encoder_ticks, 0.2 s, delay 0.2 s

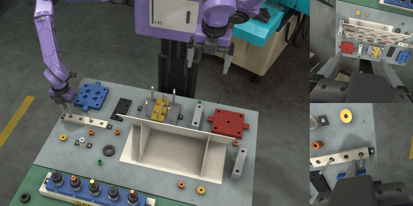R joints 113 66 35 103 -69 -65 49, 454 -385 896, 0 0 -100, 0 -100 0, 23. L joints 152 26 45 81 2 -116 73, 499 184 1334, 0 0 -100, 0 -100 0, 94. Torso joints 847. Base. Camera 1202 211 1975, -62 -17 -77, -26 97 0
3337,2797,2446,3215,1259,1307,2606,23,3782,2344,2561,2964,2065,727,2875,94,847,0,0,2048

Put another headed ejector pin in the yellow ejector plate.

3336,2796,2446,3214,1258,1309,2605,0,3782,2344,2561,2964,2066,727,2875,94,847,0,0,2048
